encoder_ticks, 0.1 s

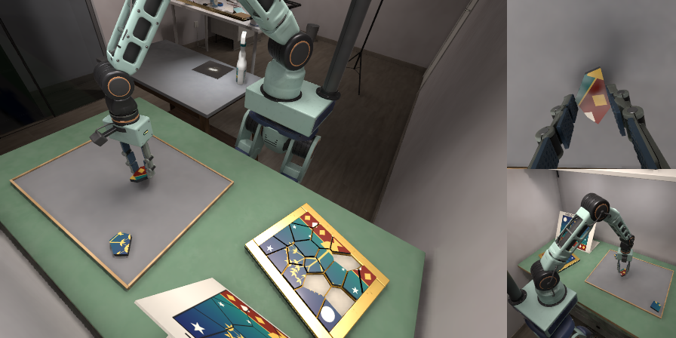R joints 27 43 6 101 -7 36 -35, 496 -194 78, 1 0 -100, 31 -95 1, 42. Torso joints 405. Base. Camera 754 327 628, -62 -33 -71, -56 82 11
2358,2536,2119,3200,1964,2456,1650,42,405,0,0,2048

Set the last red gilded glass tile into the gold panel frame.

2292,2503,2103,3268,1993,2423,1759,37,406,0,0,2048
